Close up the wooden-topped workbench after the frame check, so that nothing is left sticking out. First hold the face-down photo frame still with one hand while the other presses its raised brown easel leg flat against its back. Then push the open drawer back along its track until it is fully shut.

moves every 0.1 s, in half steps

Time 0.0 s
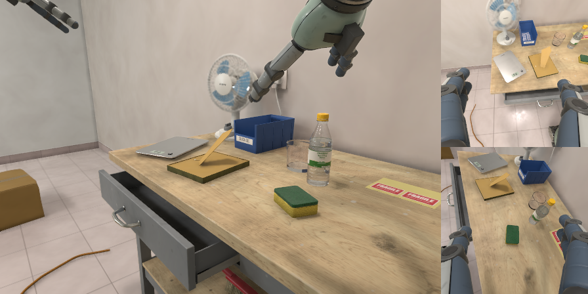C516 R530506366491562578590472532126t500425646i512574647m488574647e515468303 L405475444564563545552508415126t500575645i512426647m488426647e372444394

Rt500501500i500499500m500499500 L502498499t500499500i500501500m500501500
R496502505500502500500t500512500i500488500m500488500 L507504501500502500500t500488500i500512500m500512500
R490508515500506500500 L519512501500504500500
R477516529498512501500t500511499i500489499m500489499 L538526502499508498500t500489500i500511500m500511500
R463526545498520501500t500507499i500490499m500490499 L557538505499512498500t500492499i500511499m500511499
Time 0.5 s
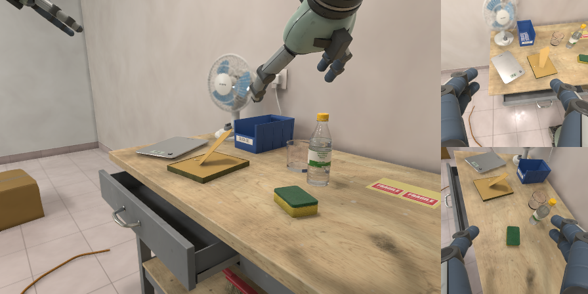C516 R528507368493563578591472530108t500437646i512562647m488562647e513469304 L408477444565563544550508414109t500564646i512438647m488438647e373446394

R450536562498526501500t500506500i500489500m500489500 L578552505498516497500t500494500i500511500m500511500
R440544577498532501500t500506500i500488500m500488500 L592564506498520497500t500494500i500511500m500511500
R433550585499534503500t500506500i500488500m500488500 L604572506498522497500t500494500i500512500m500512500
R429554590500536504500t500507500i500488500m500488500 L609576506496522497500t500493500i500512500m500512500
R427556591502534503500t500508500i500488500m500488500 L610576505496522497500t500492500i500512500m500512500
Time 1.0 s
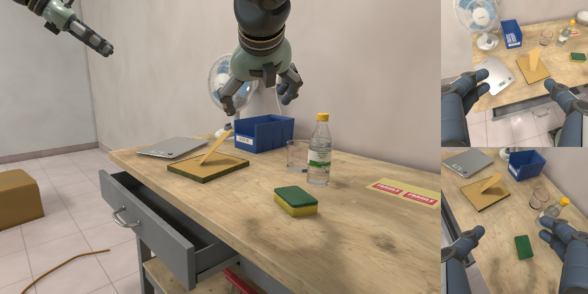C516 R517516383509564576596474510082t500446646i512545647m488545647e496476316 L426490446571562534539506408083t500554646i512454647m488454647e384456400

R425556592502534503500t500509500i500488500m500488500 L610576505495524496500t500492500i500512500m500512500
R427556591505532504500t500509500i500488500m500488500 L610576505497524495500t500491500i500512500m500512500
R430556589506530506500t500509500i500490500m500490500 L609576506497522495500t500491500i500512500m500512500
R434558587507526505500t500509500i500495500m500495500 L609576506498522497500t500491500i500512500m500512500
R436558583507524505500t500511500i500496500m500496500 L610576505498522497500t500489500i500512500m500512500
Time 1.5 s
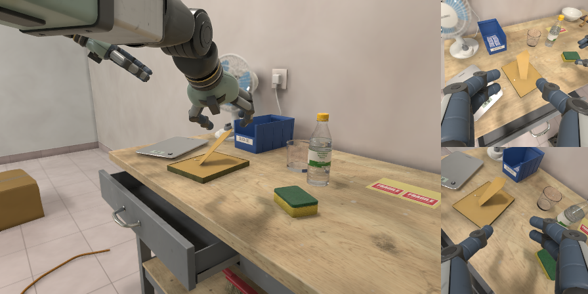C516 R503528401524563574597477488054t500459646i512530647m488530647e479486333 L449506447577560520523502403053t500542646i512471647m488471647e399470410

R439556580508522507500t500512500 L609576503498522497500t500488500i500512500m500512500
R440558577508522507500t500504499i500495499m500495499 L611578502498522497500t500488500i500512500m500512500
R443560575508522507500t500513497i500488497m500488497 L608576502498520497500t500487500i500505500m500505500
R445562574507522505500t500505499i500496499m500496499 L607576500498520497500t500487500i500506500m500506500
R449562569507520505500t500514497i500492498m500492498 L602570498499518498500t500487500i500504500m500504500
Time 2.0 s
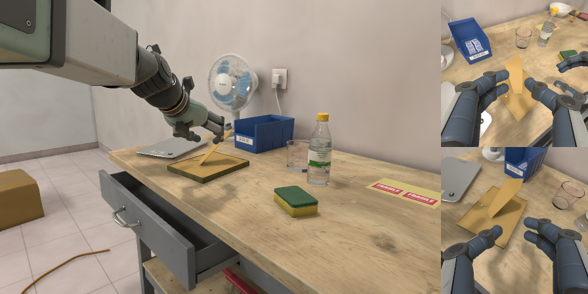C516 R490541417533560573594482472031t500474644i512522645m488522645e465498349 L471522447581558507508500400022t500524646i512484647m488484647e416483419

R454560562507518505500t500497502i500506502m500506502 L593564494499516498500t500496499i500504499m500504499
R462556551506516503500 L578554493499512498500t500488495i500512496m500512496
R470548542505514502500t500493502i500507502m500507502 L563546495500508500500t500495498i500504499m500504499
R478538530504512503500 L547534494500506500500t500485494i500510496m500510496
R487528521503510501500 L536524494t500501503i500495502m500495502
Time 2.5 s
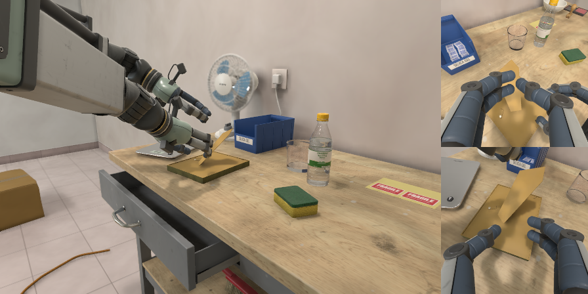C516 R483552428540558571591485461039t500471646i512527647m488527647e456509361 L487533447582558499499500400000t500510643i512493645m488493645e429493424

R491516512 L521512497t500498499i500502499m500502499
R496508505 L512506498t500506504i500493503m500493503
hold
hold
hold
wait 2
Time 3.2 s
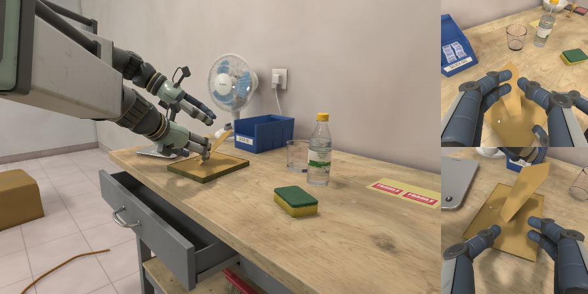C516 R482554430542557570590485459039t500471646i512527647m488527647e454511363 L490535446582558499499500400008t500513646i512488647m488488647e431495424

hold
R502496499 L499496498
hold
hold
L502496499
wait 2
R501500497
R499510498
R499520498
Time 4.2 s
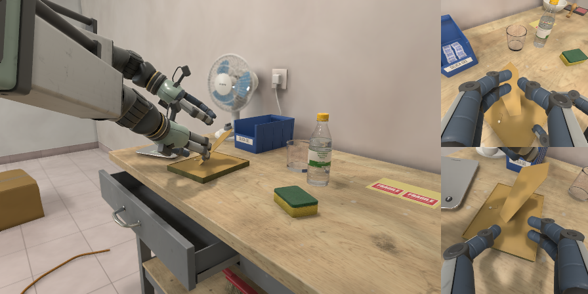C516 R482554429542557570590485459039t500471646i512527647m488527647e454511363 L490535446582558499499500400008t500513646i512488647m488488647e431495424

R499528498
R499528498
R500524500
R500520500
R500516500
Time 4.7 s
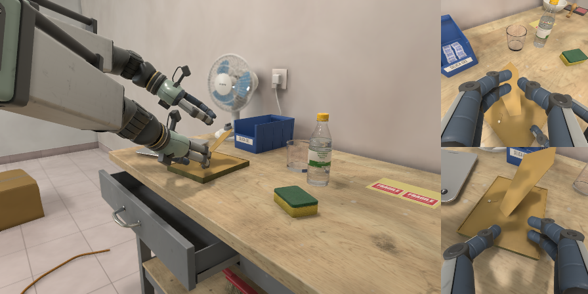C516 R482560429542557570590485459039t500471646i512527647m488527647e454516363 L490535446582558499499500400008t500513646i512488647m488488647e431495424

R502512499
R501508497
hold
hold
R500498500
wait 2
R500500500
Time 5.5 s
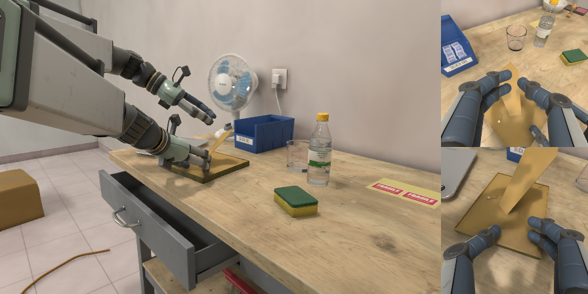C516 R481562429542557570590485459039t500471646i512527647m488527647e454518363 L490535446582558499499500400008t500513646i512488647m488488647e431495424

R502504499
R502508499
R502510499
R501514497
R502498499
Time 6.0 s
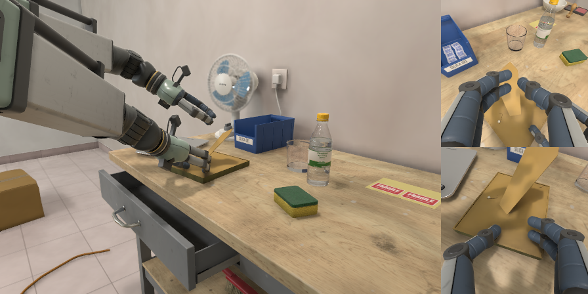C516 R481562429542557571590485459039t500471645i512527647m488528647e454518363 L490535446582558499499500400008t500513646i512488647m488488647e431495424

hold
R502498499
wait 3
R499500498
R499502498
hold
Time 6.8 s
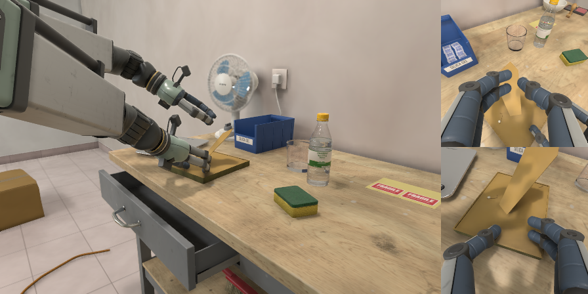C516 R481562429542557570590485459039t500471645i512527647m488528647e454518363 L490535446582558499499500400008t500513646i512488647m488488647e431495424

hold
R502502499 L507506501
L516516500
L527528503
Rm500500499 L534536504
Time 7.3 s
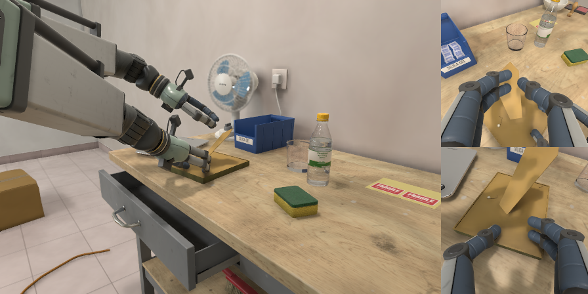C516 R481562429542557571590485459039t500471645i512527647m488528647e454518363 L492538446582558499499500400008t500513646i512488647m488488647e433497424

L535538506
L537538505
L540538505
L544540505
Rm500500501 L545548507
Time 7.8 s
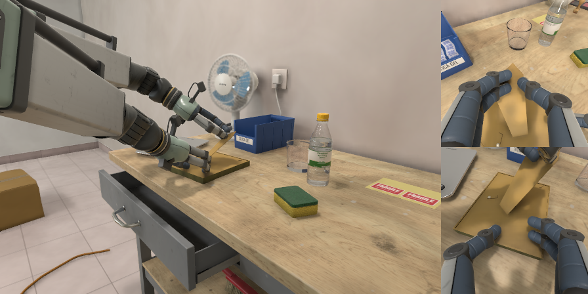C516 R482562429542557571590485459039t500471645i512527647m488528646e454518363 L500546448582558499499500400008t500513646i512488647m488488647e440504426

L544554505
L537554505
R500502500 L527550503
Rt500499501 L517542502
Rt500498501 L512532500
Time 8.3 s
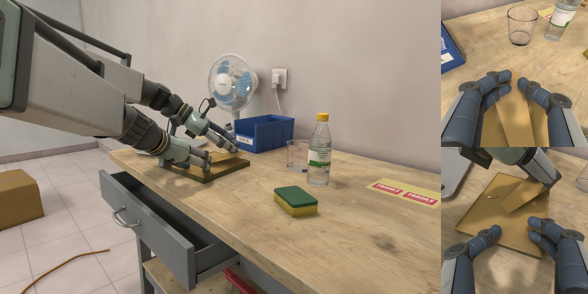C516 R482562429542557570590485459039t500472646i512527647m488528647e454518363 L506557449582558499499500400008t500513646i512488647m488488647e446513428

L507524501
L504518500
Rt500498500 L504514500m500499500
L503510501
L503510501
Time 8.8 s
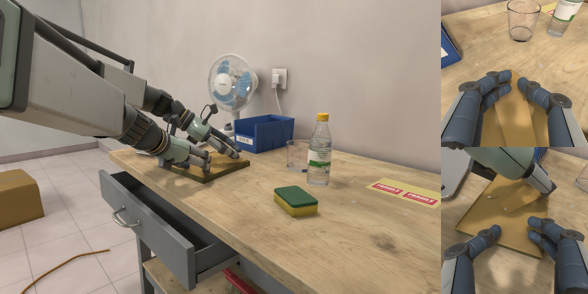C516 R482562429542557571590485459039t500471646i512527647m488528647e454518363 L507560449582558499499500400008t500513646i512488647m488488647e447517428

L502508499
Rt500498500
hold
L500502500
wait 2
L500494500
L497484499
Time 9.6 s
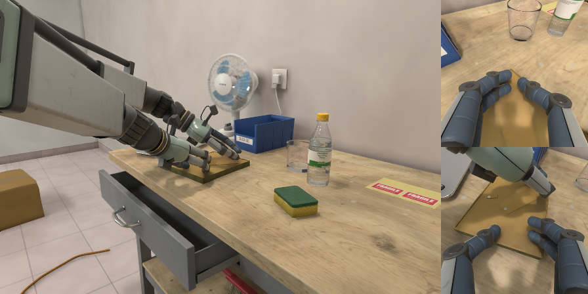C516 R481562429542557571590485459040t500470645i512527647m488528647e454518363 L507561449582558499499500400008t500513646i512488647m488488646e447517428

L483468498500498500500
L464454497500496500500
L435444497499494498500
L409442496501492497500
R502494499t500499501 L385448495501490497500
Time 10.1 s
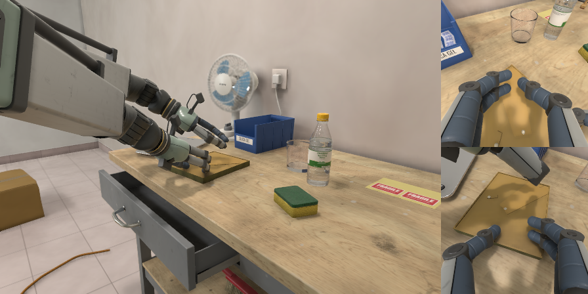C516 R481562429542557571590485459040t500470645i512527647m488528647e454518363 L496551448582557502502500400008t500513646i512488647m488488647e439510426

R502484499 L374456492500488500500
R506472494501502502500 L370464488500488500500
R512462489502502503500t500501500 L367472482500488500500
R520454482503504505500 L365478479500488500500
R529448477504504507500 L366482476498486501500
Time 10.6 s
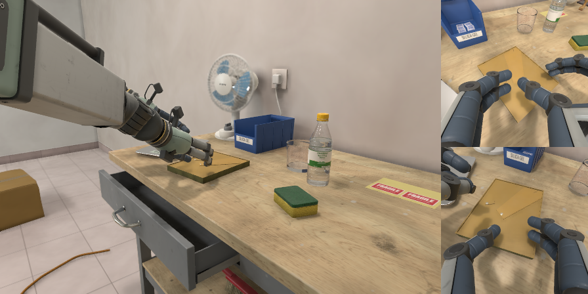C516 R483556428542557570589487457040t500470646i512527647m488528647e455514362 L469545446582556509511500401008t500513646i512488647m488488647e416504417

R535442472505506509500 L365484474498486501500
R540434469505506509500 L365484472499486503500
R543432467505508509500 L364486470501486502500
R543434467505508509500t500495500i500506500m500505500 L366488469501486502500
R540440469505506509500t500483500i500518500m500517500 L366488469500486500500
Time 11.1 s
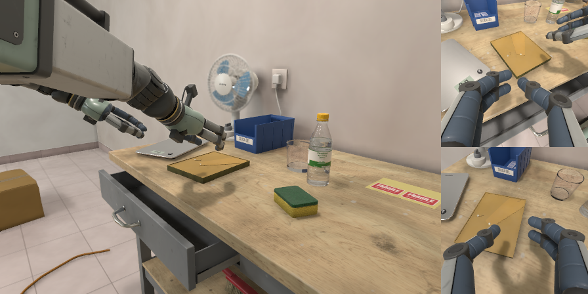C516 R491544421542558570588494453044t500468646i512530647m488530647e461503355 L441542440580557518522500402008t500513646i512488647m488488647e394500406

R536446471506506506500t500472500i500529500m500529500 L369488470498486501500
R531454474505504504500t500465500i500536500m500536500 L380490473499486503500
R529460477505504504500t500471500i500532499m500532499 L392492475499488503500
R524466482503504505500 L410492479501490502500
R519472485t500492499m500510499 L426492482500492500500
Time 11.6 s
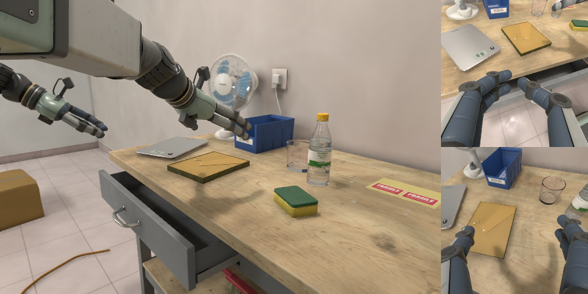C516 R497535417541557571587499450126t500428647i512572647m488572647e466495350 L418541435578557525530500405008t500513646i512488647m488488647e376498397

R514480488t500494499 L447494486500494500500
R511486491501502502500t500497499i500501500 L465496490
R506492494 L481498495
hold
hold
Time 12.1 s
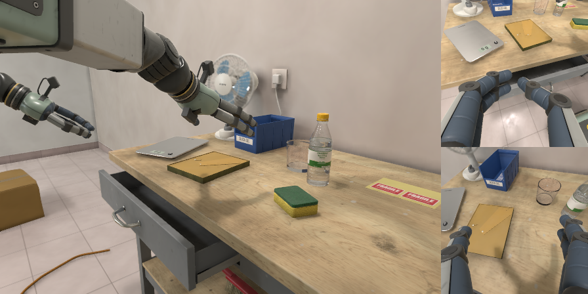C516 R499533415541558571586500449126t500425646i512574646m488574647e468493348 L412540434578557526532500405008t500513646i512488647m488488647e370498394

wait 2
R502498499 L502500499
L502504499
Re500502500 L502510499e502512499
Re500502500 L502514499e502518499
R500498500e500504500 L500520500e500524500
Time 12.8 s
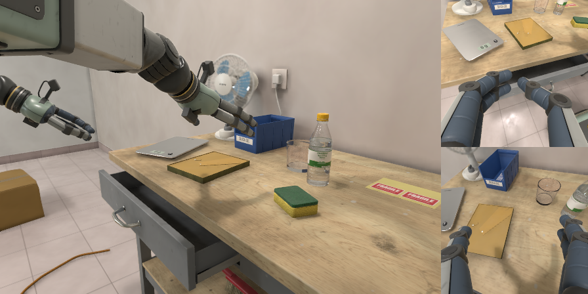C516 R499533415542558570586500449126t500425646i512574646m488574647e468493348 L412542434578557526532500405008t500513646i512488647m488488647e370499394

R500496500e498504501 L500524500e499528498
Re499504498 L500530500e500534500
Re499506498 L502536499e500538500
Re499508498 L502540499e502542499
Re500508500 L502544499e502546499
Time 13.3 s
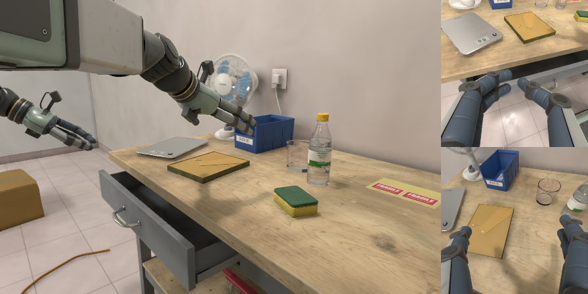C516 R499533415542557571586500449126t500425646i512574646m488574647e468494348 L412550434578557526532500405008t500513646i512488647m488488647e370506394

Re500508500 L502548499e500550500
Re500510500 L500552500e500554500
Re500508500 L500552500e500554500
Re498510501 L500554500e500554500
Re500508500 L501554497e500554500
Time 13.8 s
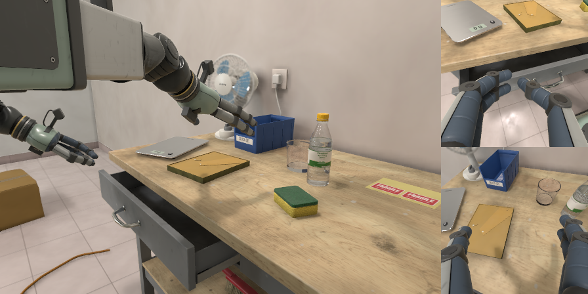C516 R499533415542558570586500449126t500425646i512574646m488574647e468496348 L412561434578557526532500405008t500513646i512488647m488488647e370517394

R502498499e500510500 L501556497e502556499
Re499512498 L502554499e502554499
Re500510500 L500550500e500552500
Re500510500 L500548500e500550500
Re500510500 L502546499e500548500
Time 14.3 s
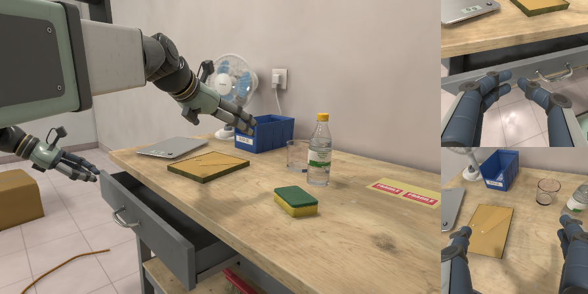C516 R499533415542558570586500449126t500425646i512574646m488574647e468498348 L412571434578557526532500405008t500513646i512488647m488488647e370528394

Re498510501 L502548499e502550499
Re498510501 L502548499e502550499
Re498510501 L500548500e500550500
Re498512501 L500546500e500548500
R500500500e498512501 L500542500e500546500
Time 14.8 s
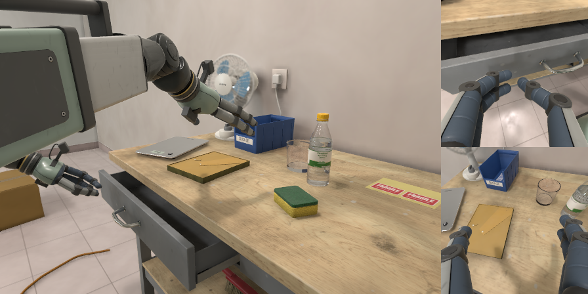C516 R499533415542558570586500449126t500425646i512574646m488574647e468500348 L412582434578557526532500405008t500513646i512488647m488488647e370538394

Re499512503 L502538499e501544497
Re500510500 L502534499e501538497
Re500508500 L502530499e501532497
Re500506500 L500524500e502526499
R502500499e500506500 L500520500e500522500
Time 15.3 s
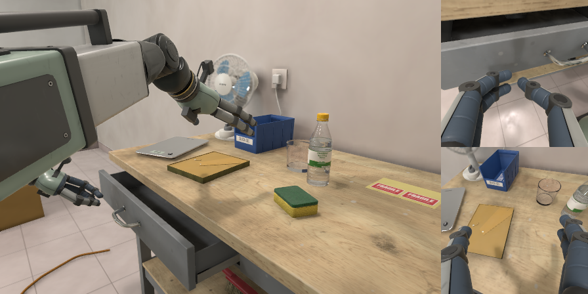C516 R499533415542558570586500449126t500425646i512574646m488574647e468501348 L412588434578557526532500405008t500513646i512488647m488488647e370546394

L500514500
R502500499
hold
hold
L509502504503500496500
L517504511502500492500
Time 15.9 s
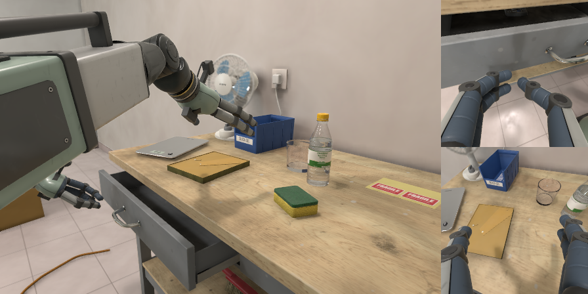C516 R499533415542557570586500449126t500425646i512574646m488574647e468502348 L412590434578557526532500405008t500513646i512488647m488488647e370548394

L526506518504500486500
L529504523505500484500
L530504525506498483500
L531502526506498483500
L537502530507500480500
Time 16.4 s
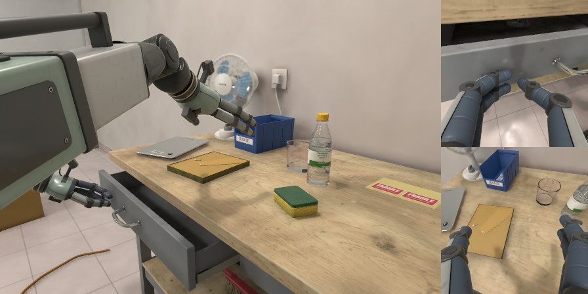C516 R499533415542557570586500449126t500425646i512574646m488574647e468502348 L417591438583548529533500405007t500513646i512489646m488488647e371553398

L547500536509500475500
L559500545510500469500
L567502550513500465500i500496502
L568502554512500464500i500495502
L568502552513500465500i500494502
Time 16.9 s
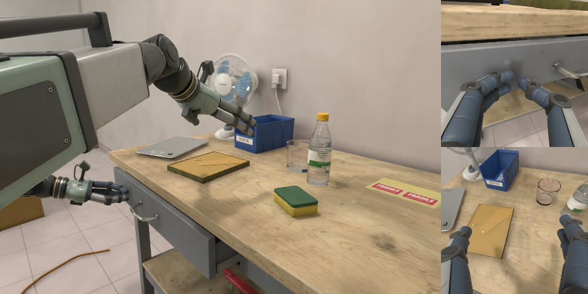C516 R499533415542557570586500449126t500425646i512574646m488574647e468502348 L427591446590530531532500405006t500513646i512492645m488488647e376564405

L560500547510500469500i500493503
L551500538509500475500i500492503
L539500529506500483500i500492503
L528500521i500492503
L523500517i500493502
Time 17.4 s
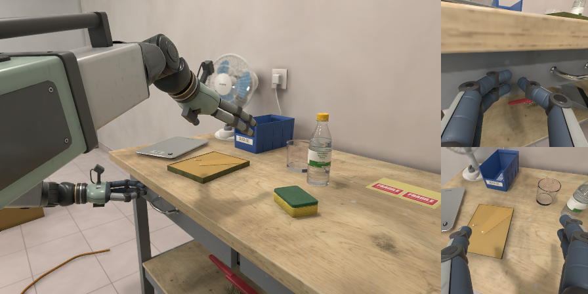C516 R499533415542557570586500449126t500425646i512574646m488574647e468502348 L438591455594510532532500405009t500513646i512486647m488488647e382574413

L518498513i500498500
L516498512i500502499
L517498511500500500500i500501500
L516498509
Li500497503m500499501
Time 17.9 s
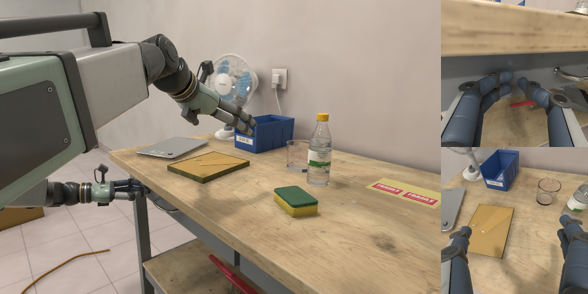C516 R499533415542557571586500449126t500425646i512574646m488574647e468502348 L439591457594509533533500406005t500513646i512491644m488490645e384574415

Li500495504
Li500493504m500497502
Li500492505m500496503
Li500490505m500495503
L509498495i500489506m500494503
L500498488i500488506
L485498476498502505500i500487506m500493503
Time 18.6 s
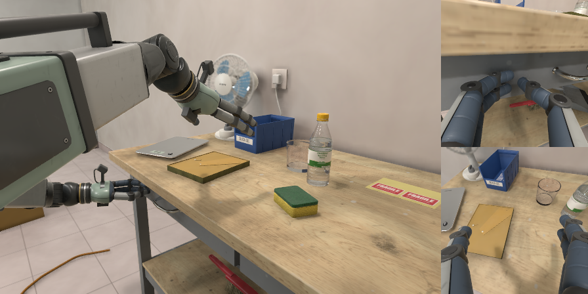C516 R499533415542557570586500449126t500425646i512574646m488574647e468502348 L439591456594509533533500405007t500513646i512490647m488487647e383574414

L465496467496500514500
L445496455493500524500t500511500i500478502m500489500
L433494446489500534500t500523500i500478498m500480499
L431494442488500536500t500532500i500473496m500473499
R502498499 L433494446488500536500t500538500i500469497m500465499
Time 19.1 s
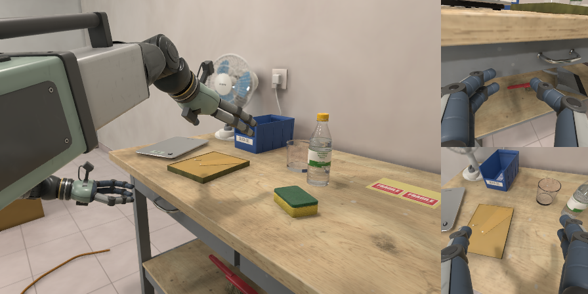C516 R499533415542557571586500449126t500425646i512574646m488574647e468502348 L428591447591528531533500405058t500537646i512460648m488465648e377565406

L442494452488500532500t500539499i500465498m500460499
L451494461490500528500t500533499i500474500
L465496469492500523500t500519499
L474496478495502516500i500492499m500491499
L483498486t500502499
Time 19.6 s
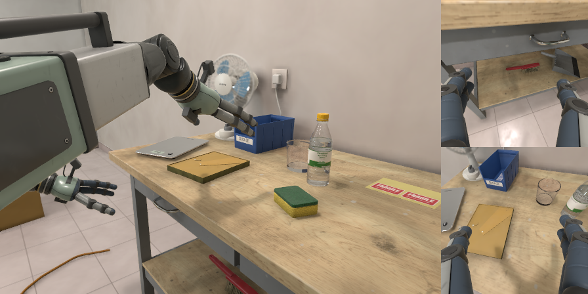C516 R499533415542557571586500449126t500425646i512574646m488574647e468502348 L419591439585545529533500405126t500574646i512428647m488428647e372555399

hold
L498498497498500501500t500501500
hold
hold
hold
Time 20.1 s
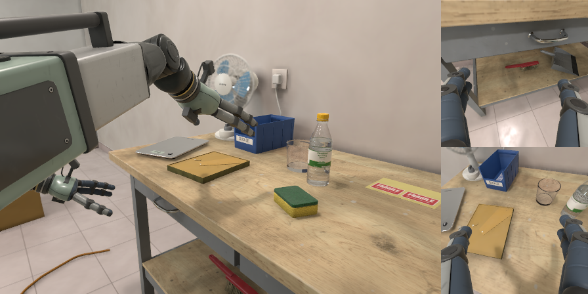C516 R499533415542557570586500449126t500425646i512574646m488574647e468502348 L418591439584546529532500405126t500576646i512427647m488426647e372554398

hold
hold
hold
hold
hold
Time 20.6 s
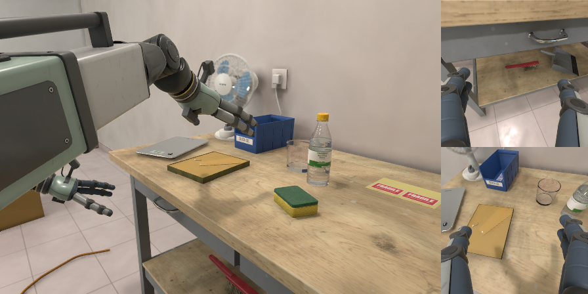C516 R499533415542557570586500449126t500425646i512574646m488574647e468502348 L418591439584546529532500405126t500575646i512427647m488426647e372554398

done
